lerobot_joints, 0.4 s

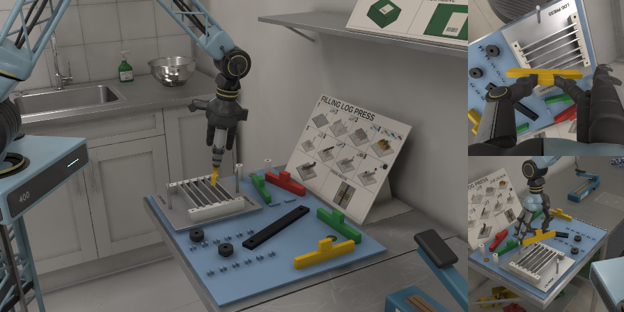R joints -21 30 15 110 -1 50 -66, 520 336 980, -20 0 -98, -21 98 4, 26, tips 0 -26 175, 30 101 174, 0 23 178, -30 96 176. Torso joints 522. Camera 896 -881 1489, -24 90 -37, 97 24 -4
{"j1.pos": -20.8, "j2.pos": 30.4, "j3.pos": 15.4, "j4.pos": 110.2, "j5.pos": -1.5, "j6.pos": 49.8, "j7.pos": -66.3, "grip.pos": 17, "thumb_x.pos": 0.0, "thumb_y.pos": -26.1, "thumb_z.pos": 175.4, "index_x.pos": 30.3, "index_y.pos": 101.4, "index_z.pos": 174.3, "middle_x.pos": 0.0, "middle_y.pos": 23.0, "middle_z.pos": 177.6, "ring_x.pos": -30.3, "ring_y.pos": 95.7, "ring_z.pos": 176.0, "t1.pos": 522.1}

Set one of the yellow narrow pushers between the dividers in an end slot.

{"j1.pos": -23.2, "j2.pos": 31.9, "j3.pos": 19.4, "j4.pos": 115.5, "j5.pos": -7.8, "j6.pos": 50.1, "j7.pos": -77.7, "grip.pos": 7, "thumb_x.pos": 0.0, "thumb_y.pos": -9.1, "thumb_z.pos": 169.4, "index_x.pos": 30.3, "index_y.pos": 107.3, "index_z.pos": 170.0, "middle_x.pos": 0.0, "middle_y.pos": -2.6, "middle_z.pos": 167.3, "ring_x.pos": -30.3, "ring_y.pos": 95.2, "ring_z.pos": 176.2, "t1.pos": 522.4}
